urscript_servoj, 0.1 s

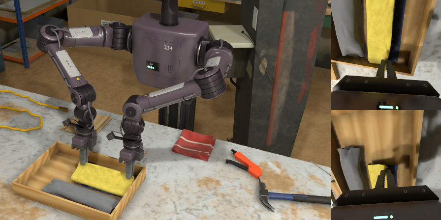R joints 103 39 -125 107 -57 -7 65, 482 -180 72, 17 0 -99, -99 0 -17, 7. L joints 97 13 -117 94 -63 -5 -99, 483 22 73, 17 0 -98, -98 0 -17, 6. Torso joints 747. Base. Camera 1565 563 1114, -80 -30 -53, -37 93 3
servoj([1.7931, 0.6761, -2.1816, 1.8645, -1.0008, -0.1257, 1.1423]) # right
rq_move(240) # right
servoj([1.6948, 0.2235, -2.0356, 1.6490, -1.0986, -0.0894, -1.7295]) # left
rq_move(241) # left
set_torso([0.747])
set_base([0.000, 0.000, 0.0000])

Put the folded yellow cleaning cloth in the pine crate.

servoj([1.7335, 0.7009, -2.1638, 1.8964, -0.9981, -0.1913, 1.1437]) # right
rq_move(241) # right
servoj([1.6637, 0.2244, -2.0515, 1.6880, -1.0824, -0.1385, -1.6968]) # left
set_torso([0.748])
set_base([0.000, 0.000, -0.0001])
